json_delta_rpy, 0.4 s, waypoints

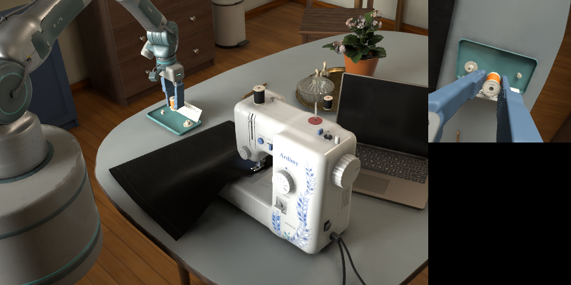R 664 198 812, 0 0 -100, 12 99 0, 27. Base. Camera -312 -979 1683, 58 59 -57, 68 -73 -7

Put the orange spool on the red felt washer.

{"arm": {"position": {"x": -4.8, "y": -33.2, "z": 68.2}, "rotation": {"roll": -0.1, "pitch": -0.1, "yaw": 2.9}, "grip": 0.22}}
